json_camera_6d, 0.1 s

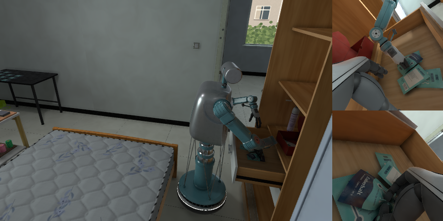R 769 373 1790, 0 91 41, -19 -40 90, 2, tips 17 28 106, 20 46 106, 7 44 68. L 780 118 1884, -2 90 43, -26 -42 87, 96, tips 15 12 123, 21 -106 124, 4 -106 125. Base. Camera 1118, 1 -90 -44
{"right": {"position": [0.769, 0.373, 1.790], "rotation": [-0.981, 0.078, -0.177, -0.194, -0.400, 0.896], "gripper": 0.002, "thumb": [0.017, 0.028, 0.106], "index": [0.020, 0.046, 0.106], "middle": [0.007, 0.044, 0.068]}, "left": {"position": [0.780, 0.118, 1.884], "rotation": [-0.965, 0.098, -0.243, -0.261, -0.421, 0.868], "gripper": 0.096, "thumb": [0.015, 0.012, 0.123], "index": [0.021, -0.106, 0.124], "middle": [0.004, -0.106, 0.125]}, "base": [0.000, 0.000, 0.000]}

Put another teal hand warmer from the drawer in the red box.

{"right": {"position": [0.770, 0.351, 1.778], "rotation": [-0.993, 0.046, -0.106, -0.115, -0.417, 0.901], "gripper": 0.000, "thumb": [0.018, 0.031, 0.105], "index": [0.021, 0.043, 0.104], "middle": [0.007, 0.044, 0.065]}, "left": {"position": [0.781, 0.118, 1.884], "rotation": [-0.965, 0.098, -0.243, -0.261, -0.422, 0.868], "gripper": 0.096, "thumb": [0.015, 0.012, 0.123], "index": [0.021, -0.106, 0.124], "middle": [0.004, -0.106, 0.125]}, "base": [0.000, 0.000, 0.000]}
